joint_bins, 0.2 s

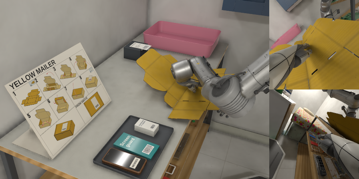R joints -13 28 -32 95 72 -40 -76, 313 -154 665, 9 25 -96, 34 90 27, 38, tips 30 105 101, 29 152 109, 5 166 110, -19 156 105. L joints 30 24 -58 89 60 -53 -38, 516 11 784, 0 0 -100, -4 100 0, 39, tips 31 -105 101, 29 -155 105, 5 -165 111, -19 -156 105. Torso joints 881. Base. Camera 210 1111 1512, 40 -75 -52, -88 -48 2

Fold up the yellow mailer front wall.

128 128 128 128 128 128 128 92 128 128 128 128 128 128 128 128 128 128 128 128 123 124 129 119 125 137 128 98 128 128 128 128 128 128 128 128 128 128 128 128 128 128 128 128
